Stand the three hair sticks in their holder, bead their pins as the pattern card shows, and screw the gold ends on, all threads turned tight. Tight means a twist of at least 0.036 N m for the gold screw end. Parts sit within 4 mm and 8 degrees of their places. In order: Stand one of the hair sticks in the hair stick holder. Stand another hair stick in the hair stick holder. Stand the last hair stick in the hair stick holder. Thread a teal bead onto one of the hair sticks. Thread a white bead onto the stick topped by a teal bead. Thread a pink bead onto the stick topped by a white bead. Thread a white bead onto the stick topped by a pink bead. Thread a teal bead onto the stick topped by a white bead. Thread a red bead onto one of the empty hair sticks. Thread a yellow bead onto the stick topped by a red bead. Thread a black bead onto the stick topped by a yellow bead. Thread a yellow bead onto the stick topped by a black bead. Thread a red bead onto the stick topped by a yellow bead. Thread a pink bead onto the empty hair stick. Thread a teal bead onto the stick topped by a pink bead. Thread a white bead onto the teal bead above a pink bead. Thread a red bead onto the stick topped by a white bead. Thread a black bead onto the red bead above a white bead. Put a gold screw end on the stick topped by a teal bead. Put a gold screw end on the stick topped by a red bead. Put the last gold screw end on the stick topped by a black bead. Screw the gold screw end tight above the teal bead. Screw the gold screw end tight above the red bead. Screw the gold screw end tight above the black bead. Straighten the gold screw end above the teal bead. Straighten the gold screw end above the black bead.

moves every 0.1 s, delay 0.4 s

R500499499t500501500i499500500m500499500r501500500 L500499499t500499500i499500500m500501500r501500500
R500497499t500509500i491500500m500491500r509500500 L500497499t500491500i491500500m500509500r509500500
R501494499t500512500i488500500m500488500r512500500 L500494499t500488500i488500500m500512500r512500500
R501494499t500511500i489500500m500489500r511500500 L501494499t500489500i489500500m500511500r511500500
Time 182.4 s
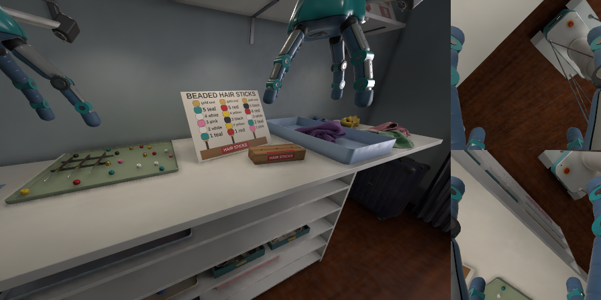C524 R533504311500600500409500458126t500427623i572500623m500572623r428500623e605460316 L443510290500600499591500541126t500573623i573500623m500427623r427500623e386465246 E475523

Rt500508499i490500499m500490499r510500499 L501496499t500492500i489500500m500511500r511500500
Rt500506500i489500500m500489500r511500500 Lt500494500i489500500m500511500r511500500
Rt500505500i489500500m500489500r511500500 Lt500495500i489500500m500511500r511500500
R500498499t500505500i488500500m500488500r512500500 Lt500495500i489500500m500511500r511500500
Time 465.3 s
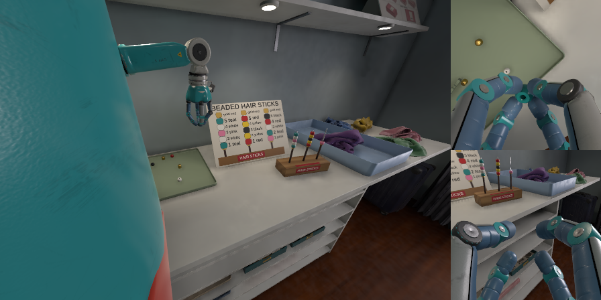C528 R556564254543500590564571469029t500478623i522500623m500521623r478500623e549547137 L481542383496600504593502536012t500511623i514500624m500486624r488500623e417495347 E558528

L547498504499487497500
L540498503499489498500
L524499502500493499500
L508499500
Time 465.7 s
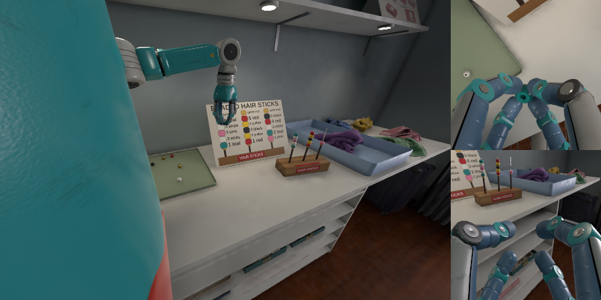C528 R556564254543500590564571469029t500478623i522500623m500521623r478500623e549547137 L504543385498600502583501555012t500511623i514500624m500486624r488500623e437497354 E558528

hold
hold
B501500499
B507500495
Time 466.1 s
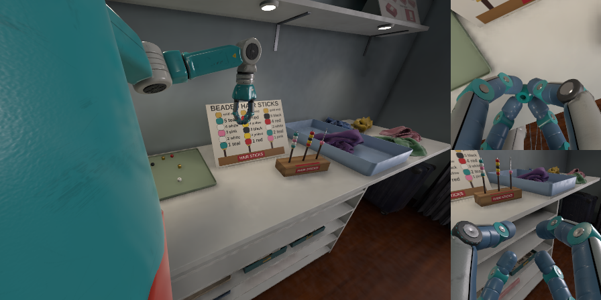C528 R556564254543500590564571469029t500478623i522500623m500521623r478500623e549547137 L518542386499600500575500566012t500511623i514500624m500486624r488500623e453500356 E558528

Lt500495497i491500496m501508497 B520500486
Lm501508497 B533499476
L506501502m501508496 B544499468
R503500501 Lm501509496r505500498 B553500462
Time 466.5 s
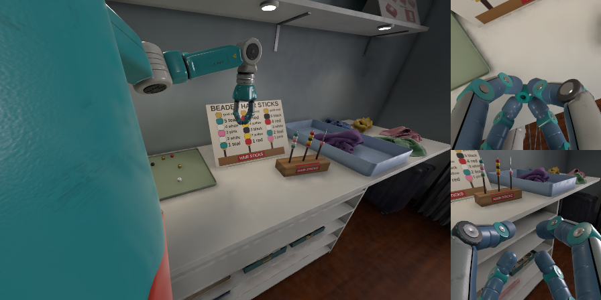C528 R556564254543500590564571469029t500478623i522500623m500521623r478500623e549547137 L518542386500600501575500566012t500511623i514500624m500486624r488500623e454500356 E558528

B559499456
Lm501508496 B560497457
Lm501508496 B559497458
L501499500m501509496 B553497466
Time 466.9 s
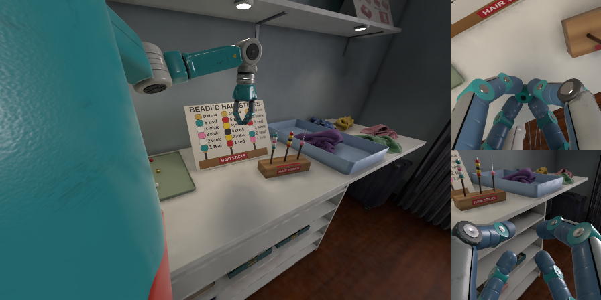C528 R556564254543500590564571469029t500478623i522500623m500521623r478500623e548547136 L518542386500600501575500566012t500511623i513500624m500486624r488500623e449500353 E558528

Lm501509496 B544496476
Lm501509496 B531495489
L496497498m501508496 B517494504
Lm501509496
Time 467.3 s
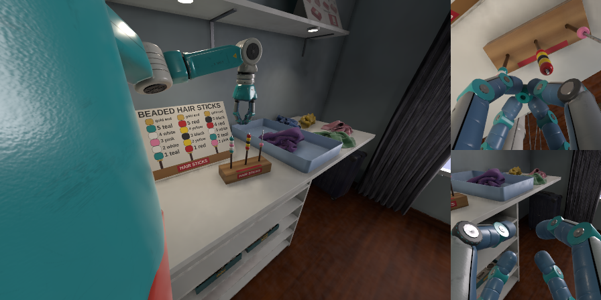C528 R556564254543500590564571469029t500478623i522500623m500521623r478500623e548547136 L518542386499600501575500566012t500511623i513500623m500486624r488500623e449500353 E558528

Lm501509496
Lm501509496
Lm501509496
R501499501 Lm501509496
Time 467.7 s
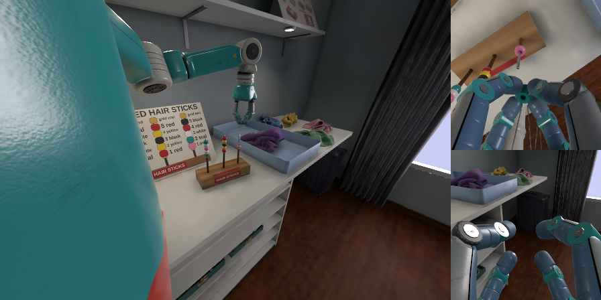C528 R556564253543500590564571469029t500478623i522500623m500521623r478500623e548547136 L518543386499600501575500566012t500511623i513500623m500486624r488500623e453500355 E558528

Lm501509496
Lm501509496
Lm501509496
Lm501509496
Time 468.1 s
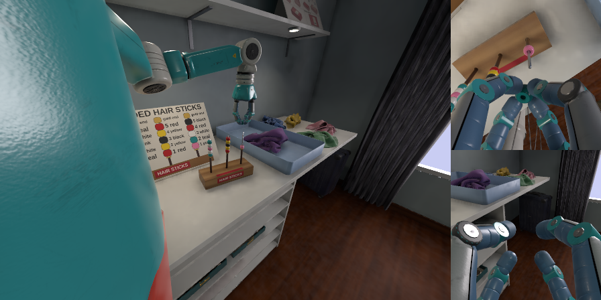C528 R556564253543500590564571469029t500478623i522500623m500521623r478500623e549547136 L518542386499600501575500566012t500511623i513500623m500486624r488500623e453500355 E558528

Lm501509496 B500500500
L501501501500500503500m501509496
L504506502500500507500m501509496
L507510504500500510500m501509496e522492502
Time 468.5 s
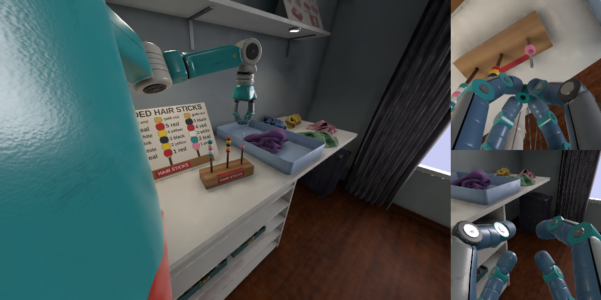C528 R556564254543500590564571469029t500478623i522500623m500521623r478500623e549547137 L518542386500600501575500566012t500511623i513500623m500486624r488500623e454500356 E558528

L507511505500500511500t500495498m501509496
L504508504500500508500m501509496
L501508501m501509496
L499507500m501509496
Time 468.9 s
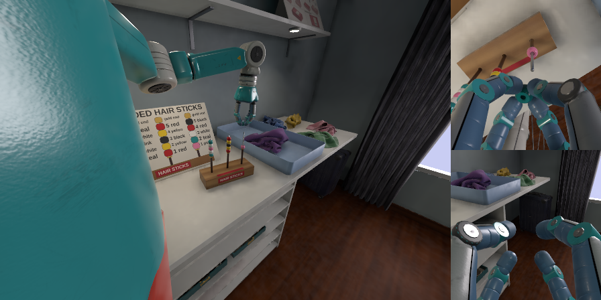C528 R556564254543500590564571469029t500478623i522500623m500521623r478500623e549547137 L519544387493600501575505566012t500511623i513500623m500486624r488500623e457499356 E558528

L499507500m501509496
L500507500m501509496
L500507500m501509496
L499504499m501509496
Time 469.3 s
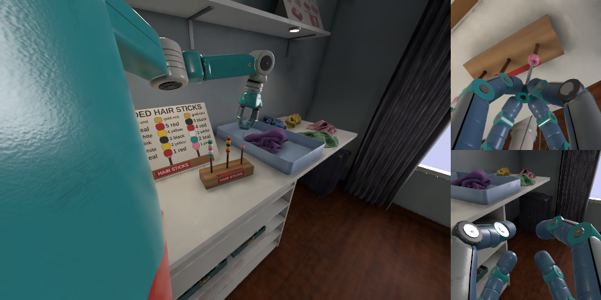C528 R556564254543500590564571469029t500478623i522500623m500521623r478500623e549547137 L521549388483599500574512566012t500511623i513500623m500486624r488500623e465498356 E558528

L499501499m501509496
Lm501509496
Lm501509496
Lm501509496
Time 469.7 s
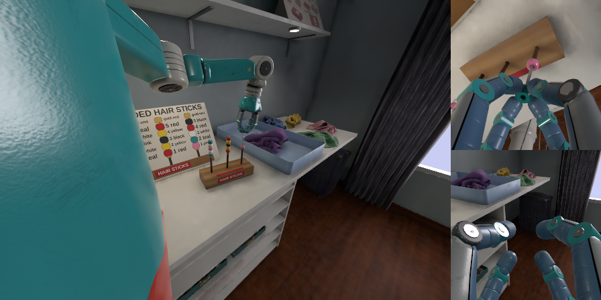C528 R556564254543500590564571469029t500478623i522500623m500521623r478500623e549547137 L521552389483599500574512566012t500511623i513500623m500486624r488500623e465499355 E558528

Lm501509496
L500501499m501509496
L500509499m501509496
L499518499m501509496
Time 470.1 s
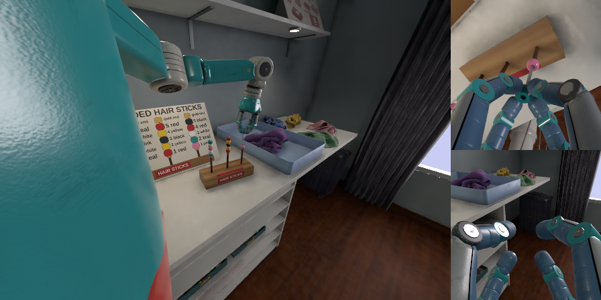C528 R556564254543500590564571469029t500478623i522500623m500521623r478500623e549547137 L521552388484599500574512566012t500511623i513500623m500486624r488500623e465499355 E558528

L498523499m501509496
L497524499m501509496
L498519498m501509496
L499512499m501509496
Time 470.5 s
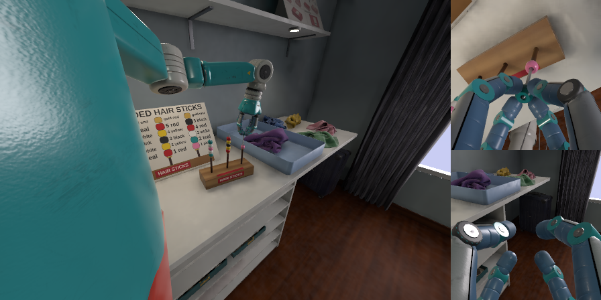C528 R556564254543500590564571469029t500478623i522500623m500521623r478500623e549547137 L521555388484599500574512566012t500511623i513500623m500486624r488500623e465500355 E558528

L499505499m501509496
L499501499m501509496
Lm501509496
Lm501509496
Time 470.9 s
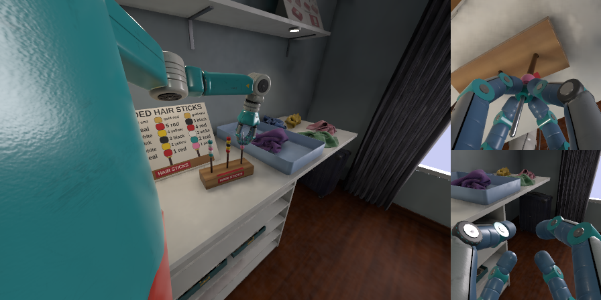C528 R556564254543500590564571469029t500478623i522500623m500521623r478500623e549547137 L520565388484599500574512566012t500511623i513500623m500486624r488500623e465504353 E558528

Lt500497498i494500497m501506497r503500498
L500498500t500499499i498500499m500502499r501500499
Lt500501500i501500500m500499500r499500500
L499498500t500502500i502500500m500498500r498500500
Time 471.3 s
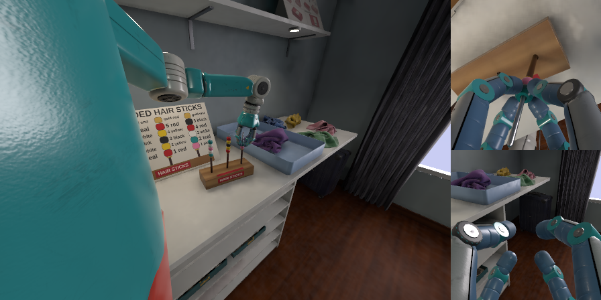C528 R556564254543500590564571469029t500478623i522500623m500521623r478500623e549547137 L520566388484599501574512566012t500511623i513500623m500486624r488500623e465505353 E558528

Lt500503500i503500500m500497500r496500500
L498498500t500505500i504500500m500496500r495500500
L498497500t500506500i505500499r495500500
L498495500m500498499
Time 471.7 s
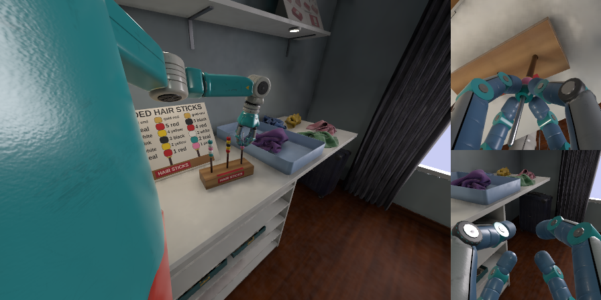C528 R556564254543500590564571469029t500478623i522500623m500521623r478500623e549547137 L520566388484599500574512566015t500513623i515500624m500484624r487500623e465505353 E558528

L499490500i502500500
L499477500
L499462500
L499451498
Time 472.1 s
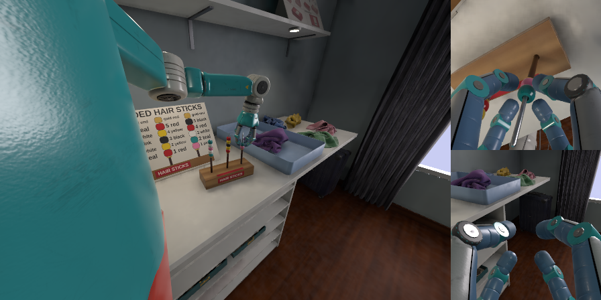C528 R556564254543500590564571469029t500478623i522500623m500521623r478500623e549547137 L519565388484599500574512566024t500518623i519500623m500481624r482500623e465505353 E558528

L498449495500501500500e492473509
L493455487500507499500e482467510
L487462478499513498500e471467508
L483467470498517497500e465471504
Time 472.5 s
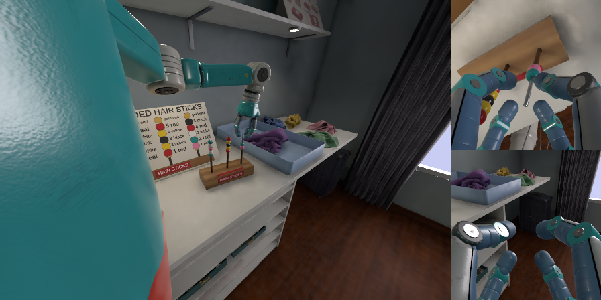C528 R556564254543500590564571469029t500478623i522500623m500521623r478500623e549547137 L519553388484599501574512566026t500520623i520500623m500481623r481500623e463501355 E558528

L481471467498518497500
L481472466498518496500
L482476467497518496500
L484488471497518497500
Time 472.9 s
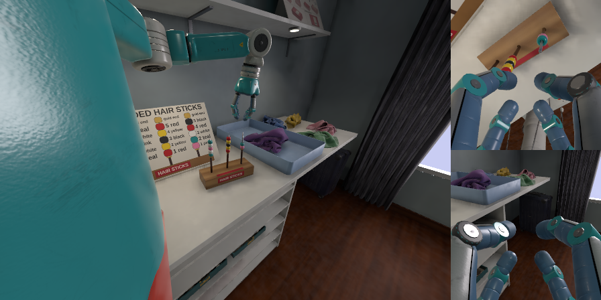C528 R556564254543500590564571469029t500478623i522500623m500521623r478500623e549547137 L516535381486599502582510556026t500520623i520500623m500481623r481500623e455488359 E558528

L486504476498519497500
L489521481498519497500
L491531485498518497500
L492534486498517497500
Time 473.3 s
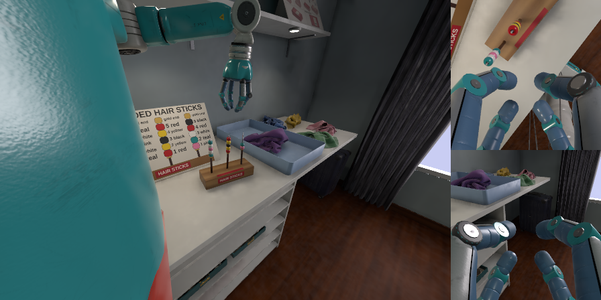C528 R556565254543500590564571469029t500478623i522500623m500521623r478500623e549547137 L508525367492600503595506531026t500520623i520500623m500481623r481500623e442478358 E558528

L493530488498515497500
L496517493499509498500
hold
hold
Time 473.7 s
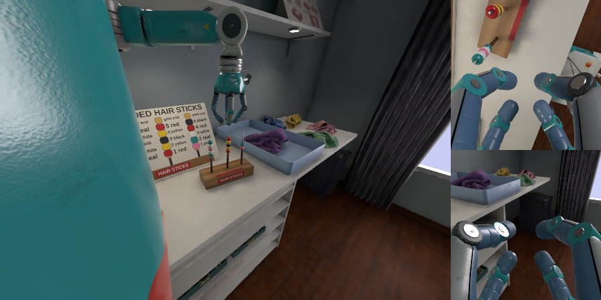C528 R556564254543500590564571469029t500478623i522500623m500521623r478500623e549547137 L503535359497600501600503504026t500520623i520500623m500481623r481500623e433477357 E558528

hold
B495500504
B483500513
B468499525
L494497496 B456500533
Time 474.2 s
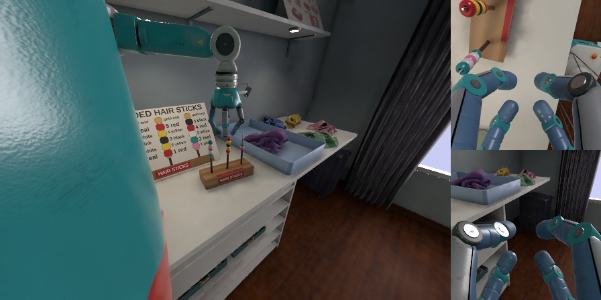C528 R556564254543500590564571469029t500478623i522500623m500521623r478500623e549547137 L502542357500600500600500493026t500520623i520500623m500481623r481500623e430479355 E558528

L495497497 B449501538
L499499500 B448501544
R501499502 B454501545
B465501538
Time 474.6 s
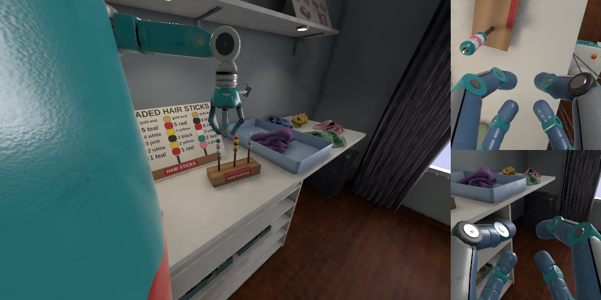C529 R556565254543500590564571469029t500478623i522500623m500521623r478500623e548547136 L502542357499600500600501493026t500520623i520500623m500481623r481500623e429479355 E558528

B480501526
R503500501
L505500502
hold
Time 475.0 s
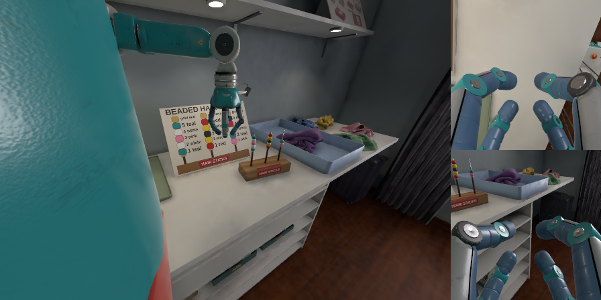C528 R556564254543500590564570469029t500478623i522500623m500521623r478500623e550547137 L502542357500600500600500493026t500520623i520500623m500481623r481500623e431479356 E558528

hold
hold
hold
hold
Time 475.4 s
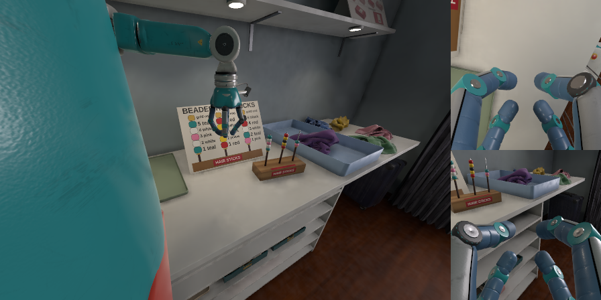C528 R556565254543500590564571469029t500478623i522500623m500521623r478500623e549547137 L502542357500600500600500493026t500520623i520500623m500481623r481500623e430479355 E558528

hold
hold
hold
Le499508499
